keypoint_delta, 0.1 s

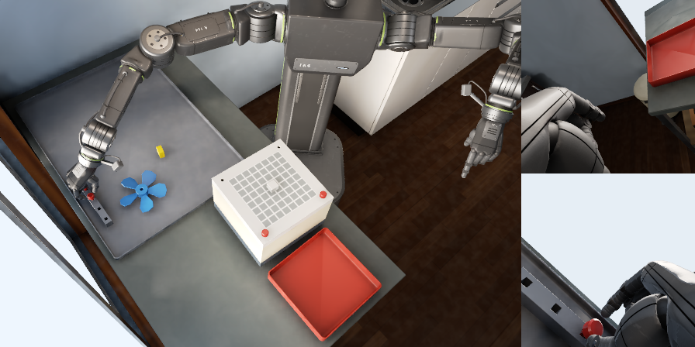R -435 1078 586, 0 100 0, -74 0 -67, 12, tips 13 23 104, 13 56 105, 5 37 53, -8 36 47, -18 35 43. L 546 848 582, 0 100 0, 31 0 95, 61, tips 13 11 103, 13 -89 104, 5 -36 63, -8 -33 56, -18 -33 50. Base. Camera 1138, 4 85 52, 100 -5 0

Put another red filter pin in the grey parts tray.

R513485495506500509494500495t500493500i500506500m500500505r500499505l500499503 L500500500502500504499500496t500500500i500500500m500500500r500500500l500500501 B500500500
